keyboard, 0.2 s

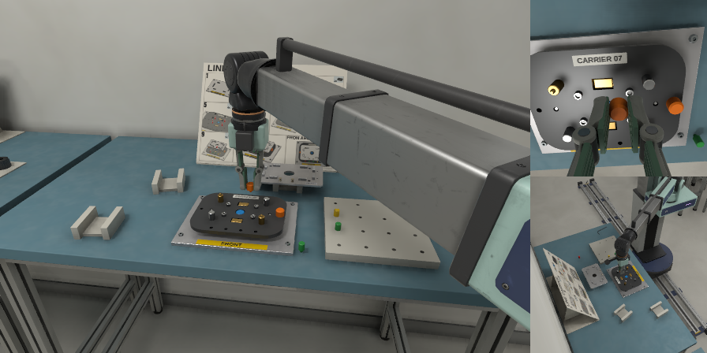R -32 343 635, 0 100 0, 99 0 -17, 16. Base. Camera 1279, 0 46 89, 100 0 0

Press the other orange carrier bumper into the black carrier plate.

> a43 f2 s5 x8
